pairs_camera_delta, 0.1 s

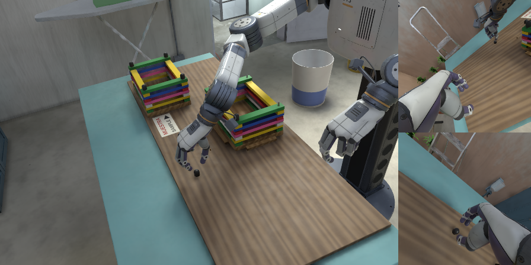R -11 90 999, 10 77 63, -92 31 -23, 29, tips 15 24 124, 24 68 125, 7 69 125, -9 40 66, -21 39 59. L 332 46 798, 10 77 63, 93 -30 23, 40, tips 15 -19 124, 24 -74 125, 6 -74 126, -10 -40 66, -21 -39 59. Base. Camera 756, -10 -77 -63

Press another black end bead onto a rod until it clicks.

R: position x=+2 y=+15 z=+12 grip=+1 thumb thumb_x=+0 thumb_y=+0 thumb_z=+0 index index_x=+0 index_y=+1 index_z=+0 middle middle_x=+0 middle_y=+1 middle_z=+0 ring ring_x=+0 ring_y=+0 ring_z=+0 little little_x=+0 little_y=+0 little_z=+0 | L: position x=+0 y=+0 z=+0 grip=+1 thumb thumb_x=+0 thumb_y=+0 thumb_z=+0 index index_x=+0 index_y=+0 index_z=+0 middle middle_x=+0 middle_y=-1 middle_z=+0 ring ring_x=+0 ring_y=+0 ring_z=+0 little little_x=+0 little_y=+0 little_z=+0 | base forward=+0 left=+0 turn_left=+0.0
